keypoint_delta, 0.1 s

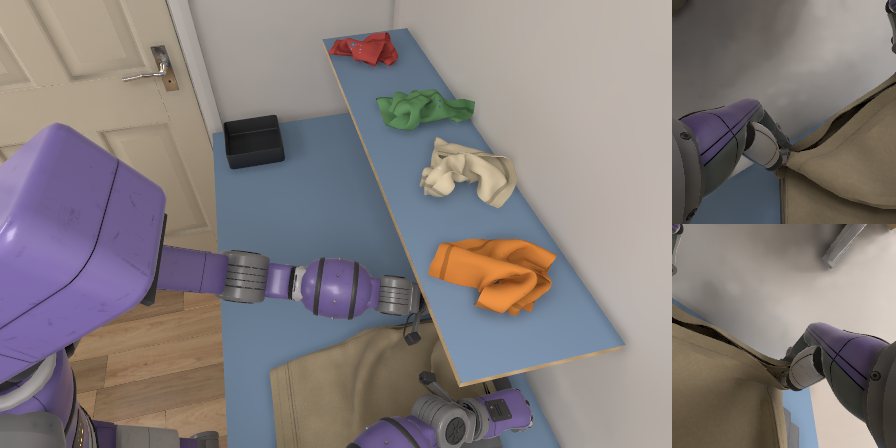R 303 879 262, 35 93 8, 91 -36 21, 0, tips 15 37 125, 22 50 126, 5 52 127, -12 47 122. L 256 878 463, 35 93 8, -91 36 -21, 0, tips 16 -36 124, 21 -48 125, 5 -48 126, -13 -47 121. Base. Camera 1700, -2 76 65, 100 3 0

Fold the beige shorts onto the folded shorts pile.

R503499501495502498495503498t506543476i496474487m500484491r500500500 L502499501497502500497503500t504461478i497523487m500513492
